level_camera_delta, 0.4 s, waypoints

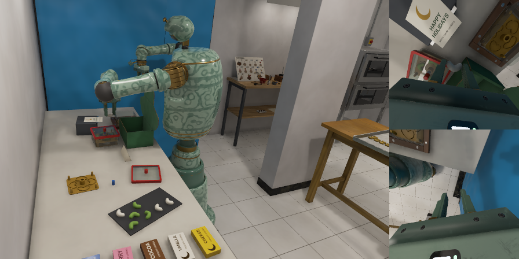R -331 495 1874, -1 100 0, -79 0 62, 31. L -430 587 1453, -1 100 -1, 73 1 68, 38. Base. Camera 715, 4 40 91, 99 -10 0

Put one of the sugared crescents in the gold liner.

R500500500 L540495614501531500499 B500500500
